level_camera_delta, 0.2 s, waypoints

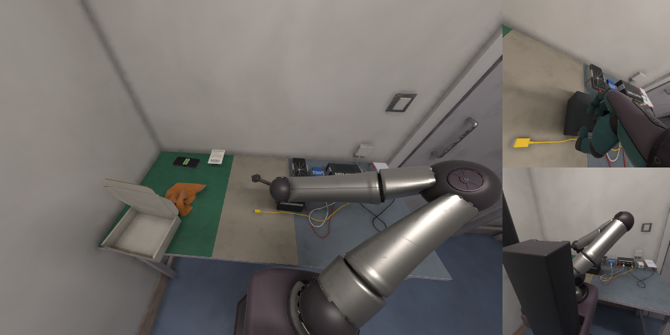R 129 621 413, -2 100 3, 47 -2 88, 15, tips 17 26 107, 17 68 108, 6 44 74, -10 40 66, -21 39 59. Base. Camera 729, 0 73 68, 100 0 0

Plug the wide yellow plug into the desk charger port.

R421558485500460500499t500500500i500500500m500500500r500500500l501500499 B500500500
